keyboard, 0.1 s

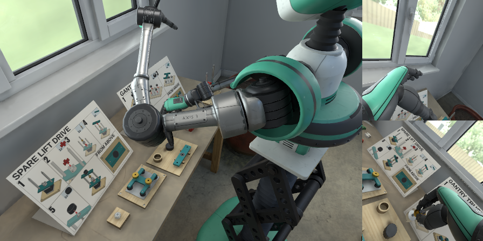R -63 682 789, -31 95 4, -95 -31 -4, 5, tips 15 34 124, 24 55 126, 6 53 126, -10 42 58, -22 41 52. L -68 295 925, 49 54 69, 74 15 -65, 96, tips 15 12 123, 21 -106 124, 4 -106 125, -13 -107 122, -28 -104 102. Base. Camera 844, 0 65 76, 100 0 0

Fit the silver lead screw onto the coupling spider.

R> d10 r7 w20 e2 j2 x5
